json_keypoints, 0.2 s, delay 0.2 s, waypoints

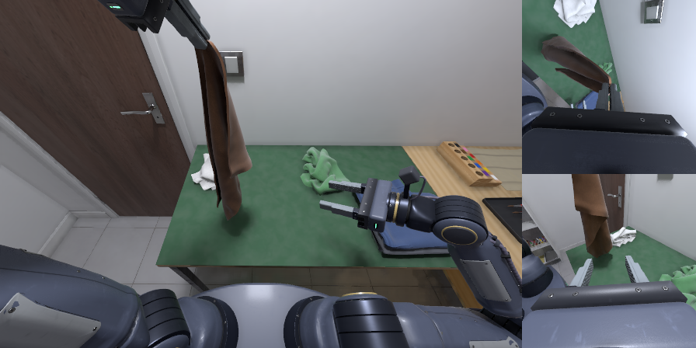R 320 -170 1075, 48 81 -33, 86 -51 0, 60. L 401 94 1379, 55 -31 -78, 71 -33 63, 3. Base. Head 0 49. Camera 50 -1 1461, 66 0 -75, 0 -100 0
{"right": {"points": [262.3, -266.9, 1114.6, 285.6, -149.2, 1074.6, 354.3, -189.9, 1074.5]}, "left": {"points": [335.1, 130.7, 1472.9, 408.6, 90.1, 1386.4, 392.6, 97.6, 1372.3]}, "base": [0.0, 0.0, 0.000], "head": [0.000, 0.851]}

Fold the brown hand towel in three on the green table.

{"right": {"points": [258.4, -250.0, 1108.2, 283.2, -129.4, 1079.1, 351.9, -170.1, 1079.0]}, "left": {"points": [334.0, 135.9, 1470.9, 409.8, 95.5, 1386.4, 392.9, 97.0, 1373.2]}, "base": [-0.2, -0.1, 0.000]}
